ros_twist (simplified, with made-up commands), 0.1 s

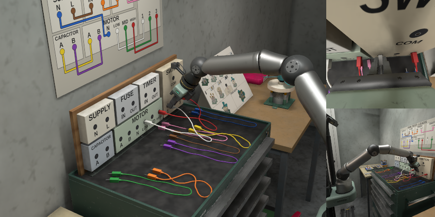R 776 -201 1036, 58 0 -82, 0 -100 0, 12. Camera -7 1069 1732, 49 -76 -43, -85 -53 -3

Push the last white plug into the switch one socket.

twist: {linear: {x: -0.029, y: 0.001, z: -0.005}, angular: {x: 0.02, y: 0.08, z: 0.00}}
gripper: {position: 0.022}
